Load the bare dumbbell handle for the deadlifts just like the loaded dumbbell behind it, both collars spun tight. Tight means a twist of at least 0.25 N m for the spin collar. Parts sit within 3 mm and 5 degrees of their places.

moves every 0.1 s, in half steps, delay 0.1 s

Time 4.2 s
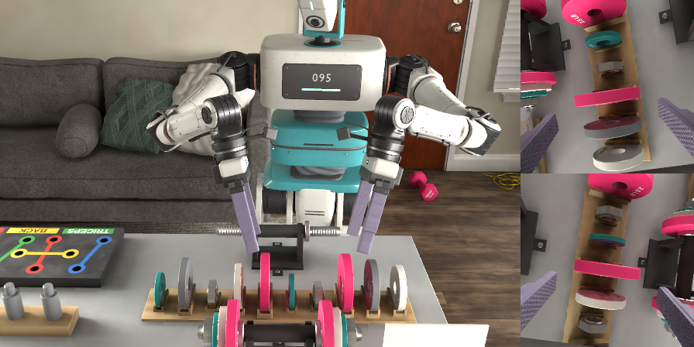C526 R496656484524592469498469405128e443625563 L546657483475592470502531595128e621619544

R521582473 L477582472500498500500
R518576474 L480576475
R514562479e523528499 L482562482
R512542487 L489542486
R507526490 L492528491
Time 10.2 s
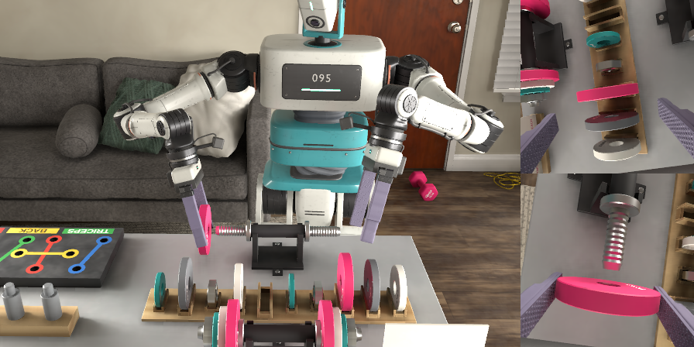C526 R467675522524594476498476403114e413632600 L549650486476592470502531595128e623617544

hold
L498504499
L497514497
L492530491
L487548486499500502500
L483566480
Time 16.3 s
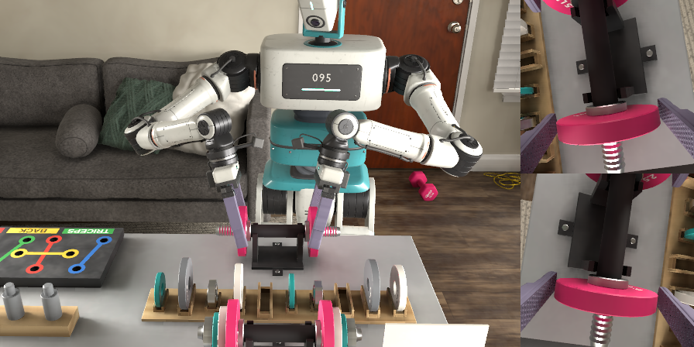C526 R489674521524594476498476403128e423637587 L528675520477594477502524597128e614633546

R495496503 L505492504
R494486505 L507478506
R493470508 L512456510
R488454511 L517436513
R484438512 L531424507e517454491
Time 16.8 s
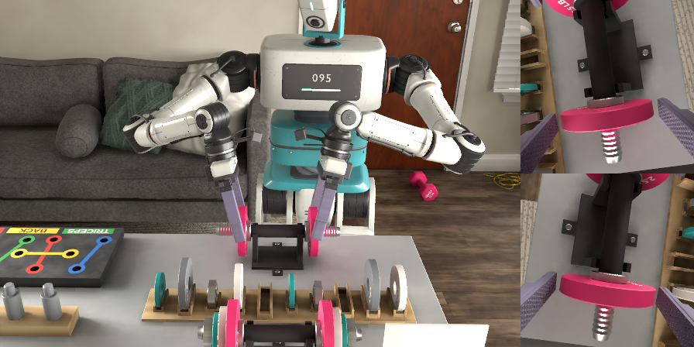C526 R488670523524594476498476403128e422636587 L530668522477595477502524597128e615631545

R481430507500500500497 L544422492498500499496e533444493
R479430486 L560446468e551458503
R478440460498500499493 L570474446498500499493
R483458437 L574492432498500501500
R485474423496500501497 L573496430498500501496
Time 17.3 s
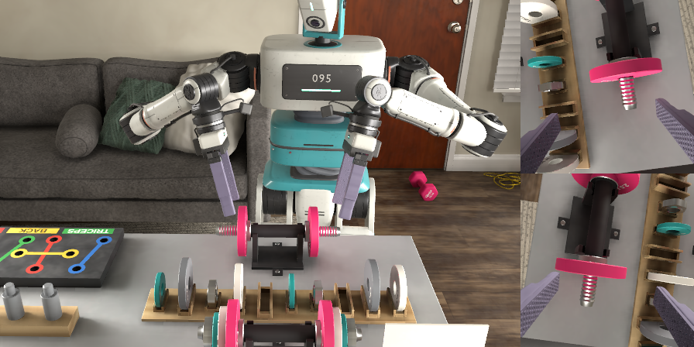C526 R482653518524594475498475403121e421628583 L545654515477594475502526597121e626621545

R487482417494500500500 L573500430498500501500
R485484416494500500496 L573500430496500501497
R489490417496500501500 L575500430
R490496420495500503500 L573498430
R496512434 L565498436496498501500
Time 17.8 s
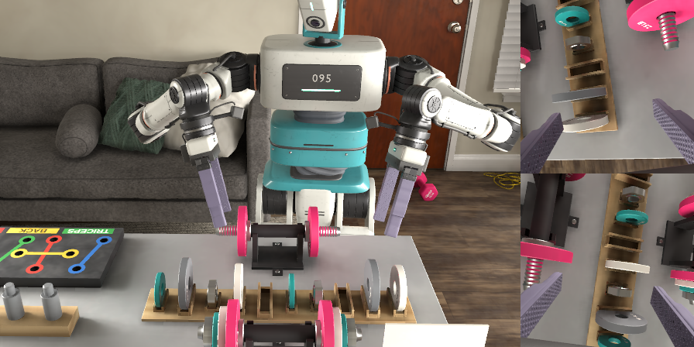C526 R479648496524593473499472404114e429623572 L565654496476593474502528596116e639620551

R502524452496502501500 L556498446
R504524472 L540500462
R502518486 L524500476498500499497
R502508494 L511500491
hold
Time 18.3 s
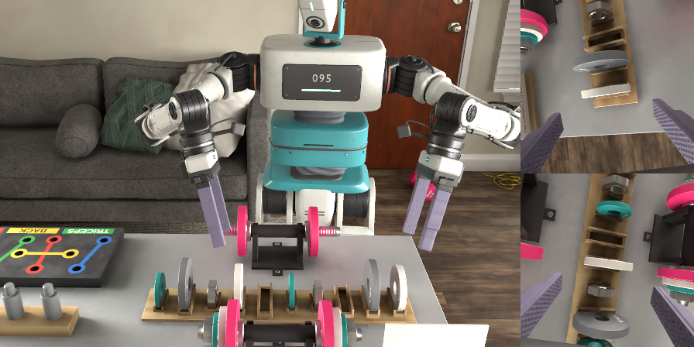C526 R479653487524593471498470405114e435623568 L577654484475593472502530595116e642619553

R500500500
L498500499
hold
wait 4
R500502500 L498500499
hold
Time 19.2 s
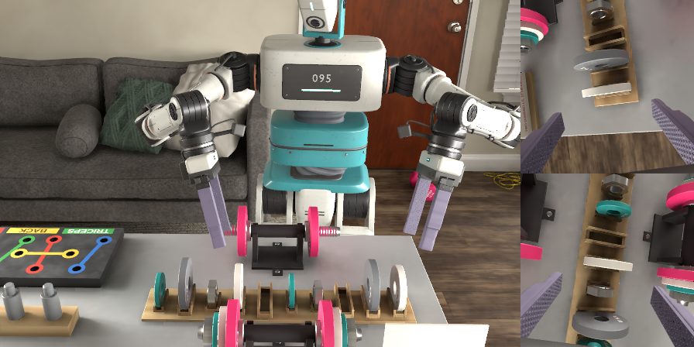C526 R479653486523593470498470405114e435623568 L577654484475593471502530595113e642619553

hold
hold
R501508498 L499508498
R504520493 L495520494
R510538486 L489540488
R514556481 L486554483
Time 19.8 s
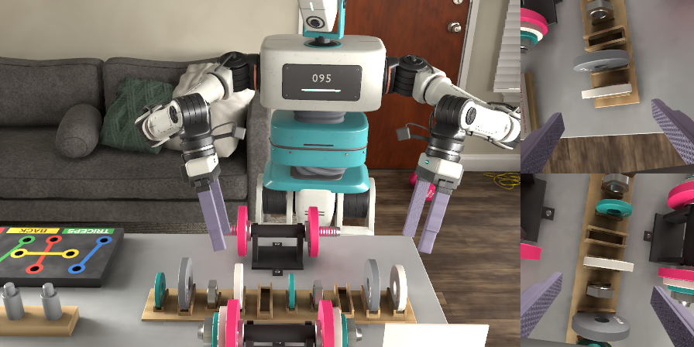C526 R480655486523593470498470405114e435624568 L576656484475593471502530595113e642620553

R517570478 L482570478
R520576475498500499500 L478576475
R518570476 L481572480
R514558481 L484556483
R510538488 L491538489
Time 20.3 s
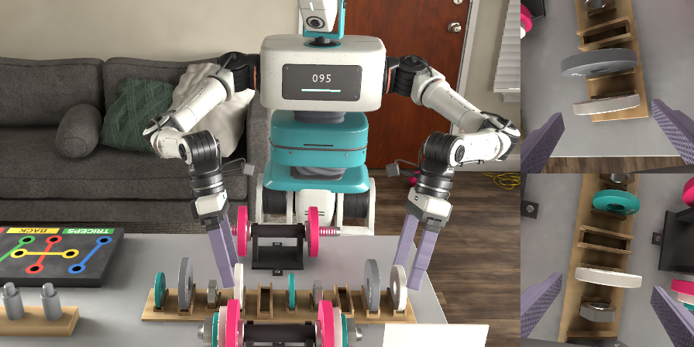C526 R484674480524592470498470405114e440631567 L571674478475593472502529596113e637627552

R506524493 L493524494
R503510497 L497512497
R501504498
hold
R500498500500500500464 L500498500500500500465
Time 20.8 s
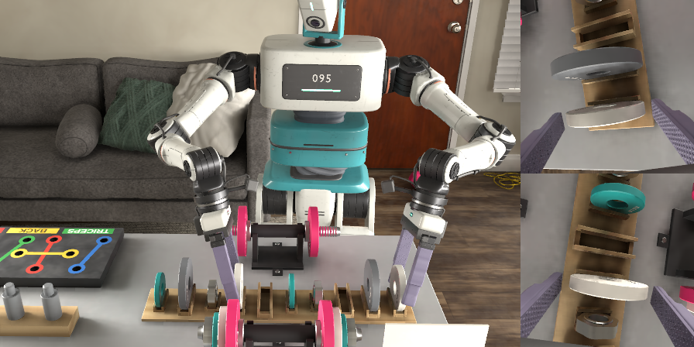C526 R486680478524592470498469405114e442633566 L570680476475593472502530595113e635629552

R500498500
hold
hold
hold
L500500500
